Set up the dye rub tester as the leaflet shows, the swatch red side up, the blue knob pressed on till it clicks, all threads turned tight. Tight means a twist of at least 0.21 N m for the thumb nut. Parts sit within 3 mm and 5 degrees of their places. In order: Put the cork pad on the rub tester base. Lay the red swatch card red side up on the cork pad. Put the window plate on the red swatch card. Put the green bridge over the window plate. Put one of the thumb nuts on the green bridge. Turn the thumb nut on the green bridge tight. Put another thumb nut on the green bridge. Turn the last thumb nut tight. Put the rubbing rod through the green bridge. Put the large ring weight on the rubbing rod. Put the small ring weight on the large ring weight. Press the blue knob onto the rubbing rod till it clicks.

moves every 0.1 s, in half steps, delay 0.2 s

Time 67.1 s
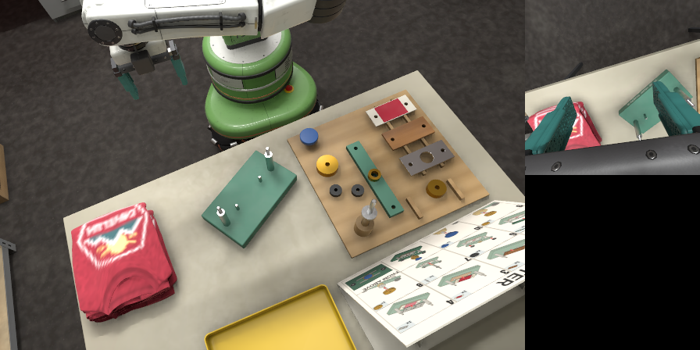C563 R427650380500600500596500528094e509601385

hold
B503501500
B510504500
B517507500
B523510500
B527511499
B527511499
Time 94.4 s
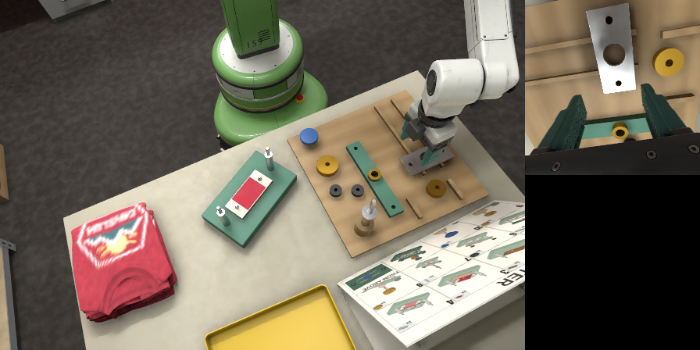C563 R568697361500600500540501408068e575608437

R514512503
hold
R500500500
hold
R500502500
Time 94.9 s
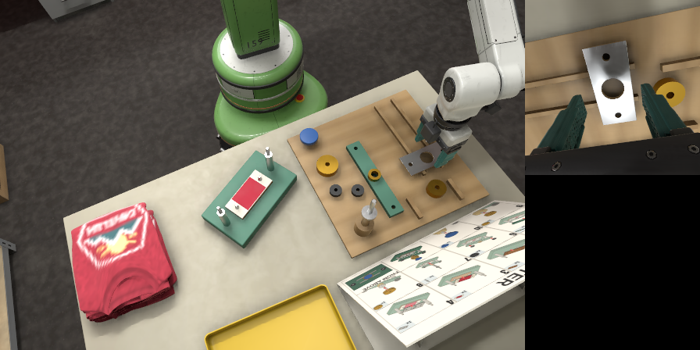C563 R576703363500600500539500408068e574610438

R500512500
R500524500
R499530498
R500528500500498500500
R500522500
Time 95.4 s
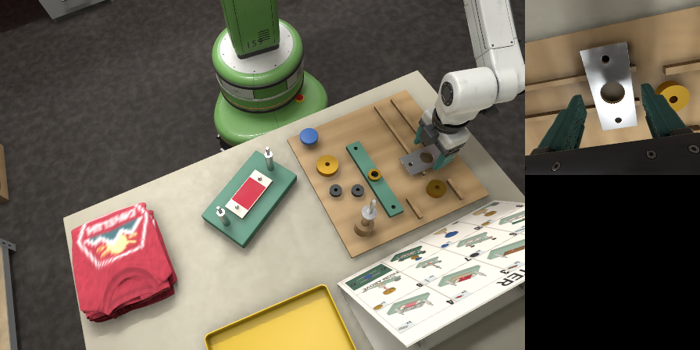C563 R576706363500600500539500408068e573612438

R500516500
hold
hold
hold
R500500500500500500479
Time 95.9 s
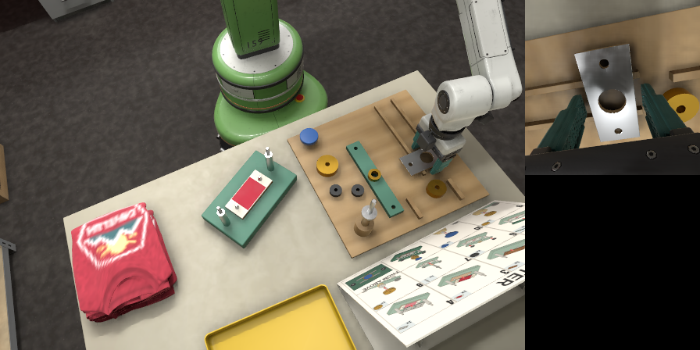C563 R576711363500600500539500408068e572616436

hold
hold
hold
hold
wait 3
R496488500
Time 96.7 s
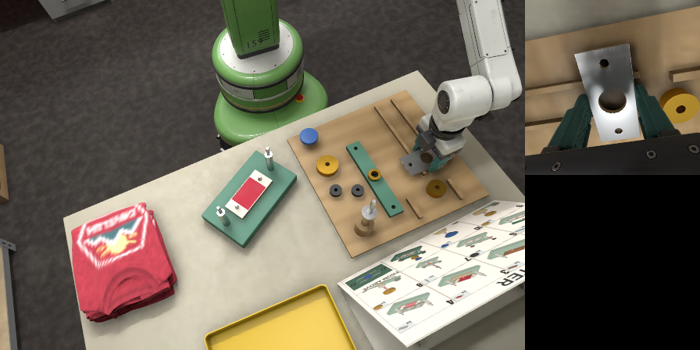C563 R576711363500600500539500408054e572616436

R484470497500500500490
R464450494500498500500e512470504
R436438489500492500500e513466500
R418438485500488500500e508470488
R408440483501488502500e505474479
R406444483501488502500e500478472
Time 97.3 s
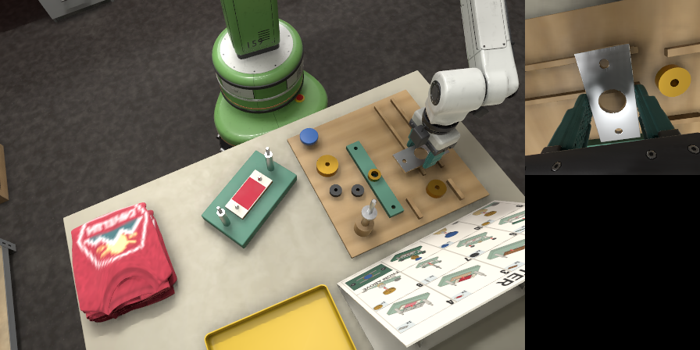C563 R568702361501600500542500409054e574611437

R406446481500486500500e496484467
R404450482500486500500e494484460
R402452483500488500500e489488453
R402454483500488500500e486490450
R399458482501486502500e479496444
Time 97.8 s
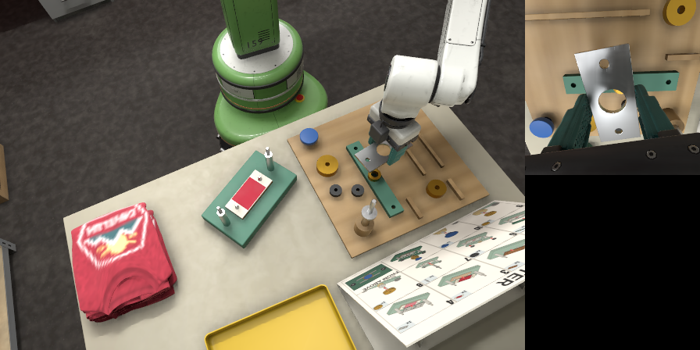C563 R543688356500600500553500415054e574605429

R398462482501486502500e475496439
R398464482500488500500e470496434
R397468480500488500500e465500434
R395474481500486500500e455506429
R393484482500486500500e448508428
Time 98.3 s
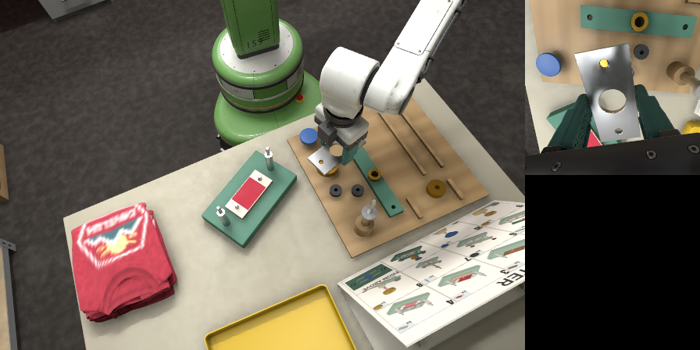C563 R515677351500600500563500422054e568603413

R393492482500488500500e442510430
R394504479499488503500e437516434
R397520480498486501500e430524438
R406542483500486500500e430532449
R420564487500488500500e434542465
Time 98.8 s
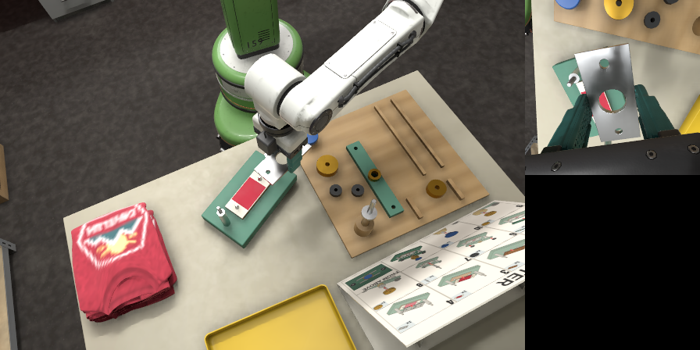C563 R487674346500600500572500431054e553606394

R443578491500490500500e446548481
R466584495498492501500e460546496
R484576497e474538503
R495556498e485528506
R500532500500500500500e493516505
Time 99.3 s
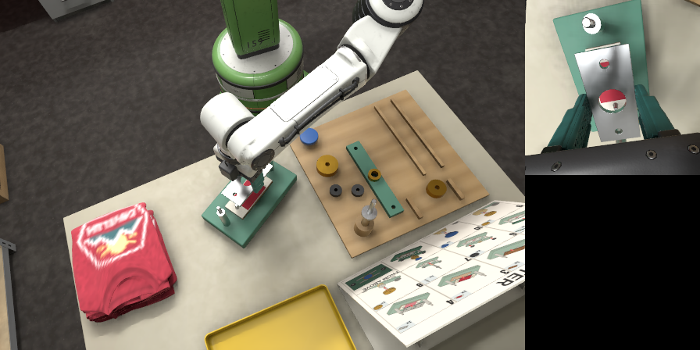C563 R468692342500600500579500439054e536617385

R500512500e497506503
hold
hold
hold
hold
